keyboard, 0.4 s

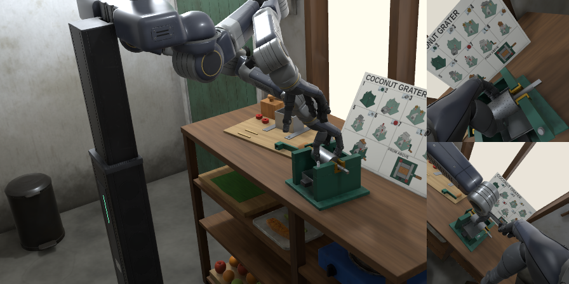R 175 562 1304, -1 100 0, 76 0 65, 96, tips 15 -12 123, 21 106 124, 4 106 125, -13 107 122, -28 104 102. L 266 757 1460, -12 99 -5, -91 -13 -39, 42, tips 15 -19 124, 23 -75 126, 7 -75 125, -10 -43 56, -22 -42 51. Base. Camera 870, -4 42 91, 99 10 0

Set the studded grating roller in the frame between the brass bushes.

L> f2 z5 thumb -2 32 8 index 2 -19 3 middle 1 -18 5
